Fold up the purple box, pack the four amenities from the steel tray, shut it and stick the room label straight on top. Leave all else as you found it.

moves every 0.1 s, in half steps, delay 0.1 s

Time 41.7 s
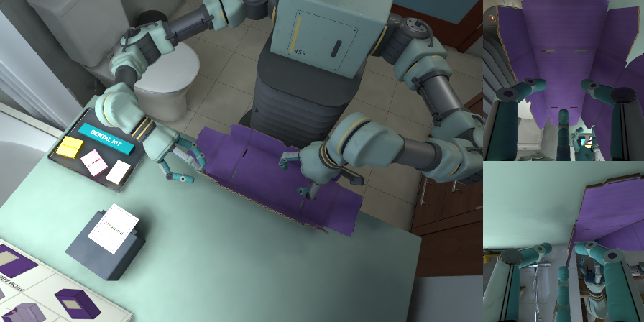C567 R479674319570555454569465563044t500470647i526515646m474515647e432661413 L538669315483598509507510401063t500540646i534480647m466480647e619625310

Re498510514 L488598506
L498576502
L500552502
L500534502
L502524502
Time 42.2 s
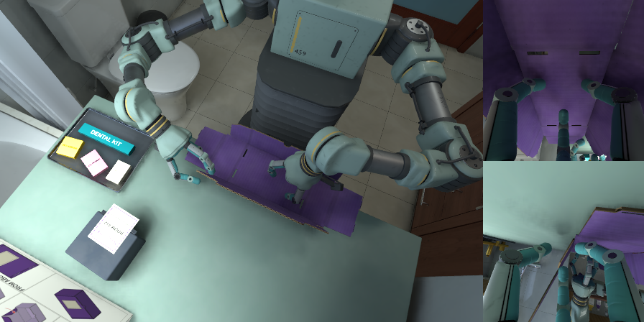C567 R481676319567556451570475567044t500470647i526515646m474515647e432662415 L537681315483598509506510401064t500540646i535480647m465480647e617634309

L500516498
L498516494
L496516490
L496516488i500501501
L496514488t500502501
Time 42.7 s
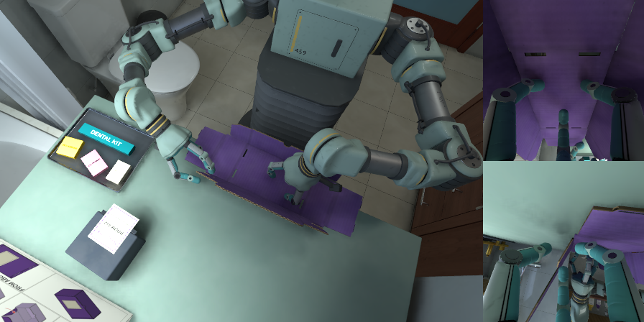C567 R481676320567556451570475567044t500470647i526515646m474515647e432662415 L537682314484598509506510401064t500537646i535477646m465480647e616634309

hold
L498514494t500505502i499505502
Li498507502
Lt500506502i497508501
Lt500507502i497509501
L500516496498500504500i496509501
Lt500508502i496510501
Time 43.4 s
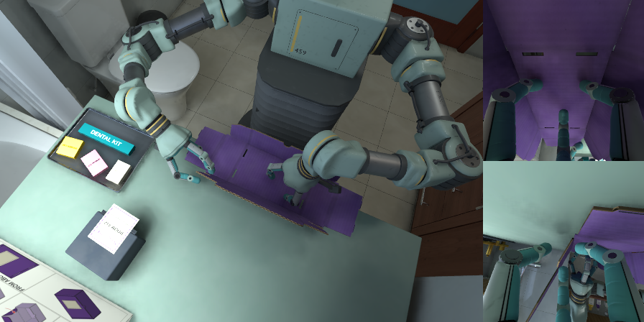C567 R481676320567556451570475567044t500470647i526515646m474515647e432662415 L537681314484598509507510401065t500537647i537476647m465480647e616634309

R502500498 Lt500508501i496510500
R502500496 Lt500508501i495511500
Lt500508501
Li495511500
hold
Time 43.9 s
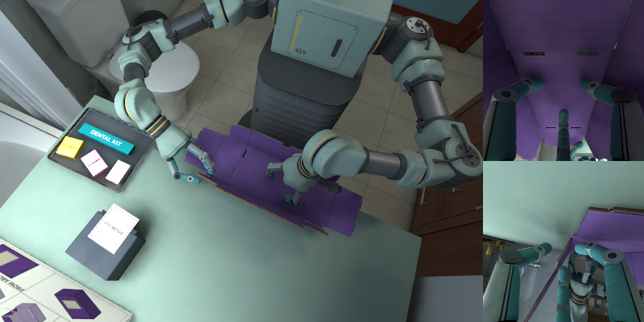C567 R481676319567556451570475567044t500470647i526515646m474515647e432662415 L537681314484598509507510401064t500539647i535479647m465480647e616634309

Lt500508501i495511500
Li495511499
hold
hold
R530496496500498500500 Li500504500
R556494493500496500500 Li501501501
